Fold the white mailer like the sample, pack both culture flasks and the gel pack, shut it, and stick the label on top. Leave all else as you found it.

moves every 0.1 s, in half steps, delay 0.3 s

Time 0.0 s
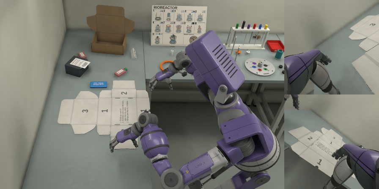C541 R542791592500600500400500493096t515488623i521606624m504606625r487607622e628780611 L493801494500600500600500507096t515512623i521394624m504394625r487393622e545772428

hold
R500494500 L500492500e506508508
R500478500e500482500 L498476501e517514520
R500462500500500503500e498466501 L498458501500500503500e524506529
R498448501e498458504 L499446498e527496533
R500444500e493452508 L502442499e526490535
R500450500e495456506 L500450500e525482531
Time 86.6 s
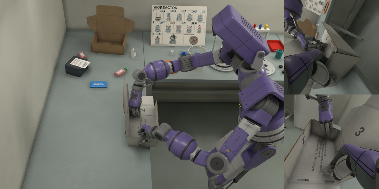C541 R509818569511599501464505407000t514539624i519551625m507551624r490543555e578761617 L514819518448585492509496400009t515466625i523441625m506442624r490458558e596774453

R510534501t504511497i500496499m500497499
Rt504509497i500498499 L516560495
Rt504509498m500499500
Rt503508498i500499500r500500502
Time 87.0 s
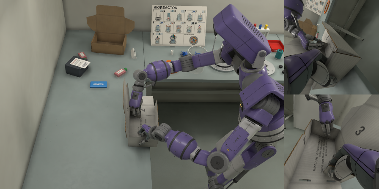C541 R510819569511599500463504407000t512537624i523550625m506550624r490544554e578761617 L513820519448585493509497400011t515467625i523441625m506442624r489458555e596773454

Rt503508498r500499503
Rt503507498
Ri500500499m500499500r500499504 Lr501501506
Rr500499505
R494504501500500500500 L494504501500500500500
hold
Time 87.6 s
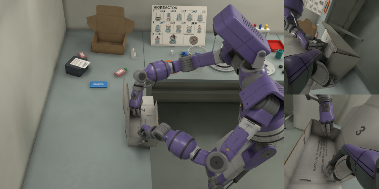C541 R510819569511599500464504407000t513536625i523550625m506551624r490543554e578762617 L513820519449586492509497400011t514468625i523441625m506442624r489458555e596774454

Rr500499504 L494506501
R502508500t502505499i499498500
hold
hold
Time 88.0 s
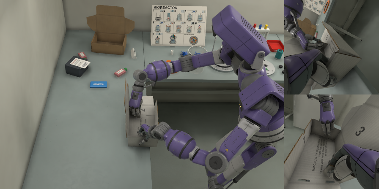C541 R509819569510600501464504407000t514537624i524552624m506551625r490542557e578762618 L513819519449586492509496401011t515467625i523441625m506442624r490458557e595774454

hold
hold
hold
Rt501505498m500499499r500500502
hold
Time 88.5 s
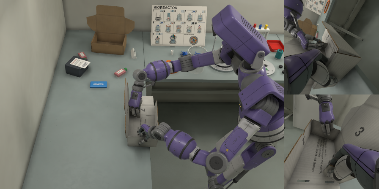C541 R509818569510599500463504407000t513536625i523552625m506551625r490542558e578762617 L513819519448585492509496401010t516467625i523441625m506442624r490458558e596774454

hold
Rt501505499
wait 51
Rm500499500r500499503
hold
hold
hold
hold
hold
hold
hold
hold
hold
hold
hold
hold
hold
hold
hold
hold
hold
hold
hold
hold
hold
hold
hold
hold
hold
hold
hold
hold
hold
hold
hold
hold
hold
hold
hold
L494500503500502498500
L490494503500506498500
L488492505
hold
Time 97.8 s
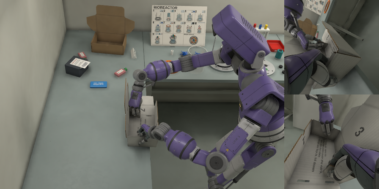C541 R509818569510599500463504407000t513536624i523552625m506552625r490541558e578762617 L513819519448585492509497401011t516467625i523441625m506442624r490458558e596774454

hold
L500500504
hold
hold
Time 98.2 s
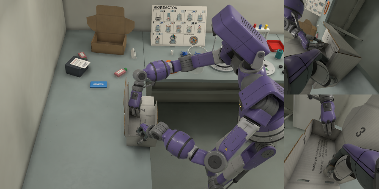C541 R509818569510599500463504407000t513536624i523552625m506551625r490541558e578762617 L511818519449586493507496400011t516467625i523441625m506442624r490459560e594772454

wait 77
R504514500t502512496i499495498m499495497 L498498500500502498500t500494498i500499500m500499500r500500501
R504518500t504523491i498490495m499490494r500500502 L498498496500506496500t499499499i501496501m500496501r500500502
R504522502t505533485i496485493m499486492r500501500 L498498496t499505499i501493501m500493501r500501505
R504524502m499488493r500501500 Lt499508500i500493501m500492501r500501505
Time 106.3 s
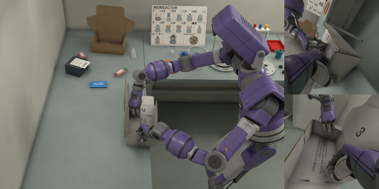C541 R509819569510599500463504407000t513536624i523552625m506551625r490541558e578762617 L512818519449586493507496400010t516467625i523441625m506442624r490459560e594772454

Rt505532484r500501499 Li500496500m500495500
Ri499484492 L498502498i500499500
Rt507532484i500485493m499488493 Lt500501500
hold
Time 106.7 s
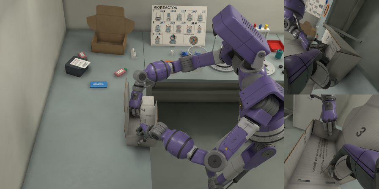C541 R509819569509600500464504407000t512538624i520551624m505549624r490543557e578762617 L512818519450586495504496400023t515472625i524433626m506434625r490460565e593771454

hold
R500518504 Li500501499
Ri502488494
L498506500498498498500t500499500i500503499m500501500
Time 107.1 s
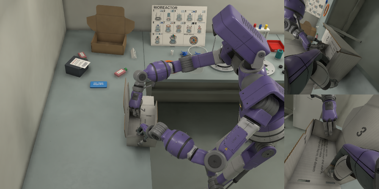C541 R509820569509600500464504407000t513537624i518549624m507549623r490544556e579762617 L512818518450586495504496400026t515473625i524432626m506433625r490460566e593771454

L498512502492496499500
L498516504490494499500t500494500i500499500m500505500
L498518502
Lt500495500m501500500
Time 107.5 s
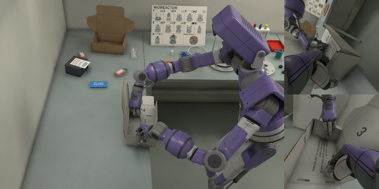C541 R509820569509600501464504407000t515537624i525549624m508549623r490544556e578762617 L512818518450587493505495400025t515473625i524433625m506433625r490460565e593772454

L500516498t500495500m500498500
Lt500495500
Lt501495498i500502500m499504499
Lt502483493i499508498m499511496r500500501
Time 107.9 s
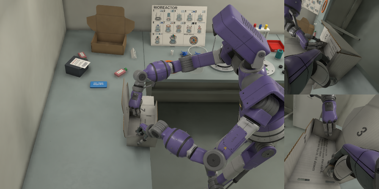C541 R509820569509600501464504407000t515537624i526549624m508549623r490544556e578762617 L511819519450586489507492401019t515467625i524431625m507435625r490460563e592772456

Lt503471487i498513497m499516494r500499498
L502514498504504498500t504468485i498513496m500515493r500499498
L502512496514508499500t504468485r500499498
Rt505534483i494487494m497490494 L501510494522510500500m500512495r500499498
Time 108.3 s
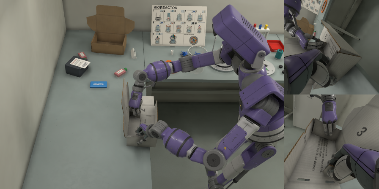C541 R509820569509600501464504407000t515537624i526549624m508549623r490544556e578762617 L511819519450586489507491401013t515465624i523436624m506438624r490459562e592772456

L501510494524512500500i500506498m499511495
L501508494526514498500
L501506494530516497500
L502506496532518499500i499506498r500501499
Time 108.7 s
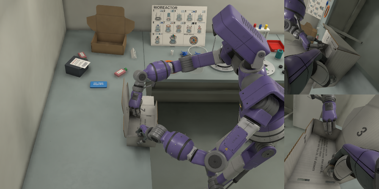C541 R509820569509600501464504407000t515538624i523550625m507549624r490544556e578762617 L511819518449586500501501400007t515462623i522441623m507441624r489455558e593772454

L500506498532516499500t503472486m499511494
L500504498530514499500
Rt505532484m498488493 L500500500524512500500
L500498502518510498500m499512494
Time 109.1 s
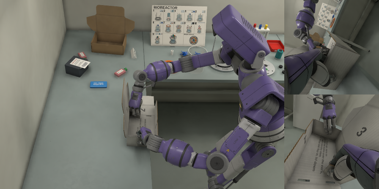C541 R509820569509600500464504407000t514538624i521551625m506549624r490544555e578762617 L511819517451584522489520403004t516460623i523441623m507441624r489455559e595772453

L498498504510504499500t502474487i499507497
L499498506498498500500
L501500508482490500500
L501504510472484499500
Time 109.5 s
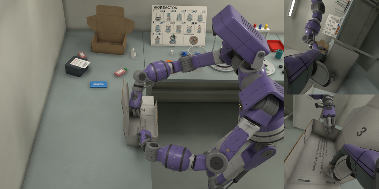C541 R509820569509600500464503407000t514538624i521550625m508549624r490544555e578762617 L511819517453580537483533407005t516460623i523440623m507441624r489455558e595774456

L501508512468482499500t502472487i499510497m498515492r500501499
L501514512468480499500
L501522512468480499500
L499526510472484499500
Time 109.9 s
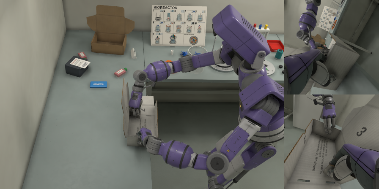C541 R509820569509600500464504407000t514538624i521550625m508549624r490544555e578762617 L511819517451585520491518402004t516459623i523440623m507440625r489456556e595773454

L499530506484492498500t504470485m499513494r500500501
L498532502492496497500
L498530502
L498530502498500496500
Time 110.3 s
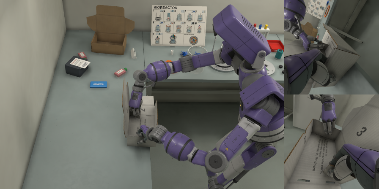C541 R509820569509600500464504407000t514538624i521550625m508549624r490544555e578762617 L512819518449586496504498400003t514461624i523443623m506442623r489457555e593771453

hold
Rt506533483i499487493
L498534502t504475489i499504499m500510497
L498538502t504479491i499502499m500508497
Rt506534483i493490495m497489493 L498542502t503482493i500501500m500506498
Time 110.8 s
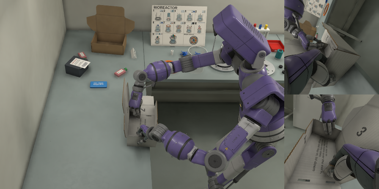C541 R509820569509600501464504407000t514538624i521550625m508549624r490544556e578762617 L512819518449586495505497400003t514461624i523443623m505442623r489456555e593771453

Lt503484494i500500501m500505498
L498536500t503485495i500499501m500504499
Rt507533484i497487494 L498524500t503486495i500499500m500503499
L498514502498498496500t501493498m500502500r500500501
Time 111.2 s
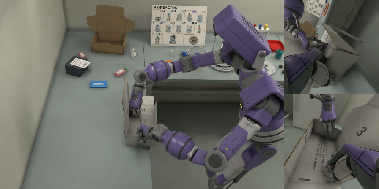C541 R509820569509600501464504407000t514537624i525549624m507549623r490544555e578762617 L511820518449586495505497400004t514462624i522442623m505443623r489457554e593771454

L498506504494496497500t500499500i500501500m500501500
L498502504t500501500i501500500m500499500
L496500504498498498500t501501500i500499500
Lt501501500i500497500m500498500r500500499
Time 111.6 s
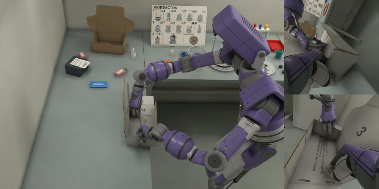C541 R509820569510600500464504407000t514538624i518550624m506549624r490544555e578762617 L512820518449586494505496400006t514462624i523441623m506442623r489457554e593771454

Lt500502499i500497500m500497500
Lt500508500i500493501m500494501r500502504
Lt501510499m500494501r500501506
Lt501506500i500496501r500501507
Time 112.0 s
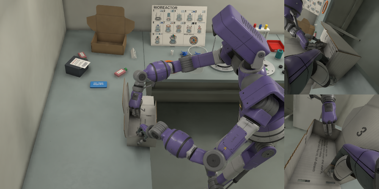C541 R509820569510600500464503407000t514538624i517550624m506549623r490544555e578762617 L511819519451586491507493400010t514466624i523440623m506441623r489457555e592771454

Li501499501m501498501r501501506
Lm501499501r501501505
Rt506533484i502486493 Lr501502504
R500516502t504525489i502487494m499491495 L500500498m500499500r500500503
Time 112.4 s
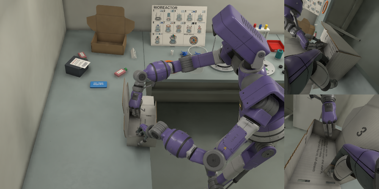C541 R509820569510600500464503407000t514538624i517550624m506549623r490544555e578762617 L511819519451586491507493400026t514474624i523433625m506434624r489458561e592771454

R496508500t501509497i501496498m500497498 L500470498500502500500r500500504
R492500501t500499500i498500500m501500500 L498436500504502500500t500498500i500502500m500503500r500500502
R492498501t501499500i499501500m501501500 L497422506506500495500t500496500i500505500m500505500
R498496500i499500500 L499434512505496491500r500500499
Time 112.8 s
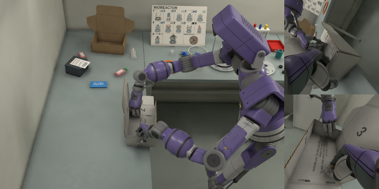C541 R509820569510600500464504407000t514538624i519551624m505549624r490544555e578762617 L512819519450586491507493400026t515474624i524433625m507433625r490460565e592771454

R505478506499498512500t501500500i499501500m500501500r500501499 L501456528504490484500t500501500i500505500m500505500
R509458513500498526500t501497499i500506500m501507500r500499502 L500484540504484474500i500505500m500505500
R516450517501496530500t501490500i502511501m501513501r500498505 L501500550505482469500i500505500m500505500
R516450517499496530500t501486500i502516501m501513500r500497506 L501502550505480469500i500505500m500505500
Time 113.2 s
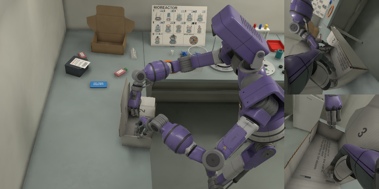C541 R508819569511599500464504407001t513535624i517552625m505551624r490543556e577761616 L511804520453588493507496400019t515471624i524437625m506437625r490460567e589766452

R518456516498500526500t501484501i504518501m500514501r500498506 L500506544503480470500i500505500m500505500
R519460514496506520500t500488500i503515500m500515501r500499505 L498514538503482472500i500505500m500505500
R521472512493514513500t500493500i504511500m500512501 L497542532504484474500t501499500i500503500m500501500
R523484510490518503500r500500502 L496570524504484476500t501492499i499503499m500502499r500500499
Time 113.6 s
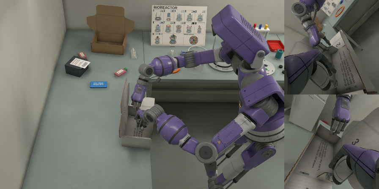C541 R510809572490599501466497406021t514526624i519562625m506563624r490541560e586761628 L512803529473596492519497402016t514474624i524443625m506443625r490460566e582765462

R525492510489522495500 L496590516504486480500t500497500i500502500m500502500r499500500
R525492510487526493500 L495594509504488484500t500495500m500503500
R525494510485528493500 L496572504501492490500t500496501i500501500r500500501
R527494510487528493500e532494525 L500544502
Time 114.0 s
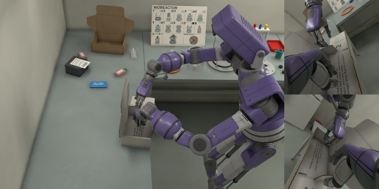C541 R514802575479598498459489410049t515515624i523579625m506578625r490540565e594761637 L512811536494600492531494405009t515472624i524448625m507447625r490460566e578765472

R527496510489528493500 L500528500t500495500
R529498511489526493500 L500524498t500494500
R534502515489528493500 Lt500494500
R538506519491530493500 Lt500493500
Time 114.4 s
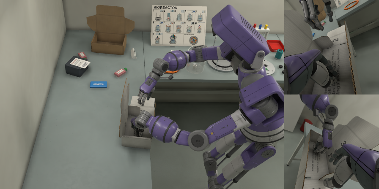C541 R519800577483598492441484421050t515514624i524579625m506579625r490540566e601761642 L512826538503600494536493407002t515466625i524450625m507450625r490460566e579768479

R549514526497532494500 L502522496t500495499i500499500
R555522531500532496500 Lt500488496i499503499m499504498r500500498
R540538524502522496500 Lt501480492i498507497m499507496r500500497
R521554514502514496500 Lt501476491i498509497m499508496r500500497
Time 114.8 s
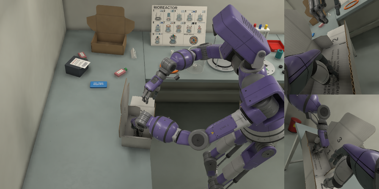C541 R527800579486598488425481437050t515514624i524579625m506579625r490540566e609760647 L512826538503600494536493407000t516463625i523451625m506450625r490460566e579768480

R505568506 Lt502479491r500500497
R498568502500504500500 Lr500500497
R498544502 Lr500500497
R498514502 Lt502482492i497505497r500500497
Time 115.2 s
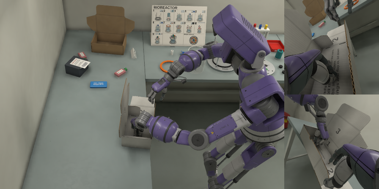C541 R536807584486599491414484451050t515514624i524579625m506579625r490540566e619760650 L512826538503600494536493407000t516460624i523453624m506454623r490460564e578768480

Lt502481492r500499497
Li498506497r500499497
hold
Lr500499498
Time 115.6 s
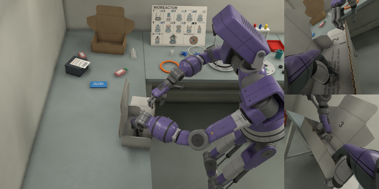C541 R536817585486599491414484452050t515514624i524579625m506579625r490540566e621764648 L511826538503600494536493407000t515459624i523453624m505454623r490460560e578768480

R498498500
R500496500
hold
hold
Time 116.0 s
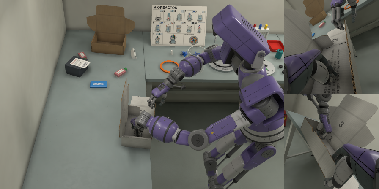C541 R536816585486599491414484452050t515514624i524579625m506579625r490540566e621764648 L511826538502600494536494407000t515459624i523453624m505455623r490459557e579768480

hold
R491502495500498500500 L501506494500504500500
R485502489500496500500 L495494490500508500500r500499500
R483502486500494500500 L482492484500512500500
R487500487500494500500 L470496479500514500500
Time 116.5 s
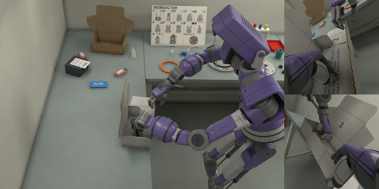C541 R536816585486599491414484452050t515514624i524579625m506579625r490540566e621764648 L511826538502600494536494407000t515459624i524453624m505455623r490458556e579768480

R487502489500494500500 L476508484500510500500
R487504489500494500500 L489516495
R485502487500496500500 L498518498
R485502487500492498500 L500520496498500500500
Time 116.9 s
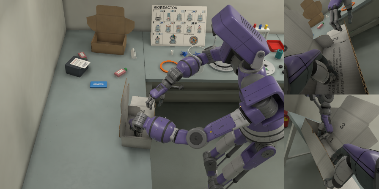C541 R533816582486599491415484449050t515514624i524579625m506579625r490540566e618765646 L508825535502600494529494404000t515457623i524452625m505454623r490457556e576765482

R477502492500480498500 L500520496
R470502497500470500500
R461500496500466500500
R459502490498468500500
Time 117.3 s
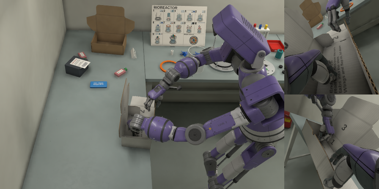C541 R531816580487599490418484445050t515514624i524579625m506579625r490540566e614766644 L507826535502600495527494404000t515457623i524453624m505454623r490457556e574763485

R458502482498466500500
R461502473500462500500
R467498465500464500500
R474496454498466502500t498502500
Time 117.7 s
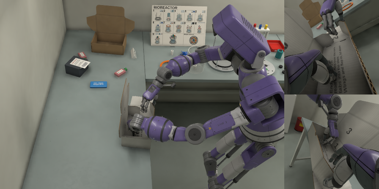C541 R524816578490599487433484428051t516513624i524579625m506579625r490540566e605763642 L507826535502600494527494404000t515458623i524453624m505454623r490457556e574763485

R483496447498470502500
R491496443500476500500
R499496442500486500500t499503500
R507500445t500504500
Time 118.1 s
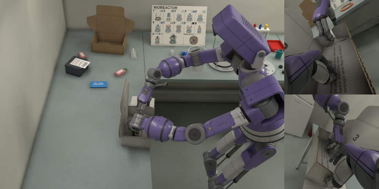C541 R518816571493599484454483413051t515513624i524579625m506579625r490540566e594764634 L507826535502600494527494404000t515458623i524453624m505454623r490457556e574763485

R516504452
R521504464
R523504472t502503500e504500504
R524504478
